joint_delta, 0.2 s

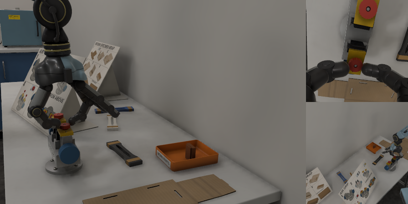R joints 4 28 22 120 -15 32 -18, 605 145 137, 4 4 -100, 70 71 6, 19, tips 0 -25 158, 30 124 158, 0 18 160, -30 124 157. Torso joints 503. Base. Camera 955 -534 399, -18 95 -26, 98 19 2

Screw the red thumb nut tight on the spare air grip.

R498499497501502499508485t500503498i500498501m500497497r500496503 B500500500
